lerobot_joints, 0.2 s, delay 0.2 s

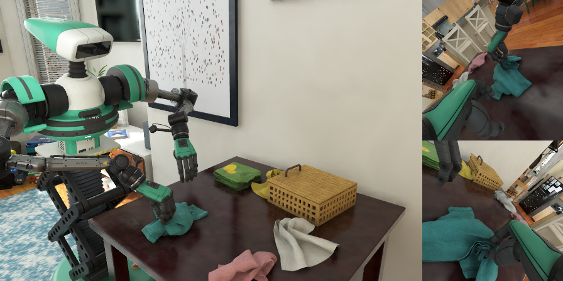R joints 81 40 -94 104 40 -45 47, 535 -21 794, 10 5 -99, 81 57 11, 2, tips 16 35 125, 22 52 126, 6 53 126, -12 47 122, -28 49 110. L joints 36 71 -44 134 50 -53 27, 426 162 840, 5 -3 -100, -83 55 -6, 60, tips 15 -9 124, 21 -85 125, 4 -84 125, -13 -85 121, -28 -87 109. Torso joints 210. Camera 1264 -603 1352, -63 71 -32, 75 66 -3
{"right_j1.pos": 81.1, "right_j2.pos": 39.9, "right_j3.pos": -94.0, "right_j4.pos": 104.3, "right_j5.pos": 40.3, "right_j6.pos": -44.6, "right_j7.pos": 47.4, "right_grip.pos": 2, "right_thumb_x.pos": 15.8, "right_thumb_y.pos": 35.3, "right_thumb_z.pos": 125.3, "right_index_x.pos": 21.6, "right_index_y.pos": 52.3, "right_index_z.pos": 126.0, "right_middle_x.pos": 5.9, "right_middle_y.pos": 53.0, "right_middle_z.pos": 126.2, "right_ring_x.pos": -12.5, "right_ring_y.pos": 47.1, "right_ring_z.pos": 122.0, "right_little_x.pos": -27.6, "right_little_y.pos": 48.8, "right_little_z.pos": 109.6, "left_j1.pos": 35.7, "left_j2.pos": 71.0, "left_j3.pos": -43.6, "left_j4.pos": 133.9, "left_j5.pos": 50.0, "left_j6.pos": -53.4, "left_j7.pos": 26.5, "left_grip.pos": 63, "left_thumb_x.pos": 14.8, "left_thumb_y.pos": -9.1, "left_thumb_z.pos": 123.8, "left_index_x.pos": 21.4, "left_index_y.pos": -84.7, "left_index_z.pos": 125.1, "left_middle_x.pos": 3.8, "left_middle_y.pos": -84.3, "left_middle_z.pos": 125.2, "left_ring_x.pos": -12.7, "left_ring_y.pos": -84.6, "left_ring_z.pos": 121.4, "left_little_x.pos": -27.8, "left_little_y.pos": -87.0, "left_little_z.pos": 109.3, "t1.pos": 210.2}

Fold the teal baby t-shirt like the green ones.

{"right_j1.pos": 80.6, "right_j2.pos": 39.2, "right_j3.pos": -94.4, "right_j4.pos": 102.1, "right_j5.pos": 41.7, "right_j6.pos": -43.5, "right_j7.pos": 46.0, "right_grip.pos": 0, "right_thumb_x.pos": 20.5, "right_thumb_y.pos": 77.6, "right_thumb_z.pos": 102.6, "right_index_x.pos": 18.5, "right_index_y.pos": 28.4, "right_index_z.pos": 114.0, "right_middle_x.pos": 5.0, "right_middle_y.pos": 39.8, "right_middle_z.pos": 119.1, "right_ring_x.pos": -12.5, "right_ring_y.pos": 47.0, "right_ring_z.pos": 122.0, "right_little_x.pos": -27.6, "right_little_y.pos": 48.8, "right_little_z.pos": 109.5, "left_j1.pos": 36.1, "left_j2.pos": 72.1, "left_j3.pos": -43.2, "left_j4.pos": 133.0, "left_j5.pos": 53.2, "left_j6.pos": -52.0, "left_j7.pos": 23.3, "left_grip.pos": 63, "left_thumb_x.pos": 15.0, "left_thumb_y.pos": -8.4, "left_thumb_z.pos": 123.9, "left_index_x.pos": 21.4, "left_index_y.pos": -84.7, "left_index_z.pos": 125.1, "left_middle_x.pos": 3.5, "left_middle_y.pos": -84.6, "left_middle_z.pos": 125.5, "left_ring_x.pos": -12.5, "left_ring_y.pos": -84.5, "left_ring_z.pos": 121.6, "left_little_x.pos": -27.6, "left_little_y.pos": -86.7, "left_little_z.pos": 109.1, "t1.pos": 210.3}
